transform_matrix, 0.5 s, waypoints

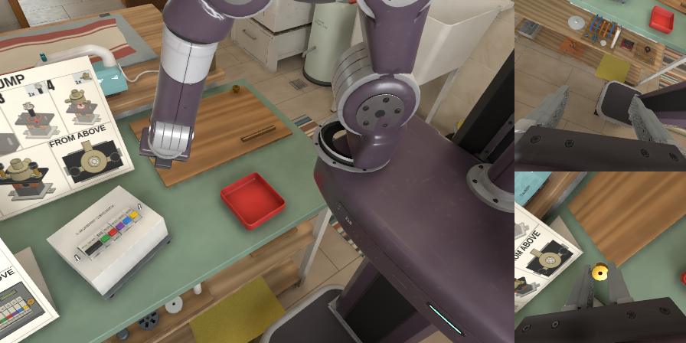R 284 -505 944, -6 -60 -80, -84 46 -28, 24. L 314 209 1030, 9 -63 -77, -98 -20 6, 94. Base. Camera 430 30 1489, -41 -52 -75, -82 57 5
right matrix: -0.535 -0.843 -0.060 0.284 -0.656 0.459 -0.599 -0.505 0.532 -0.282 -0.798 0.944; gripper: 0.024
left matrix: 0.192 -0.978 0.086 0.314 -0.751 -0.203 -0.629 0.209 0.632 0.056 -0.773 1.030; gripper: 0.094
base: 0.000 0.000 0.000

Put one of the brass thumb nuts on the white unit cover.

right matrix: -0.014 -0.998 0.057 0.388 -0.929 -0.008 -0.369 -0.466 0.369 -0.058 -0.928 0.954; gripper: 0.000
left matrix: 0.191 -0.978 0.087 0.314 -0.750 -0.202 -0.629 0.209 0.633 0.055 -0.772 1.030
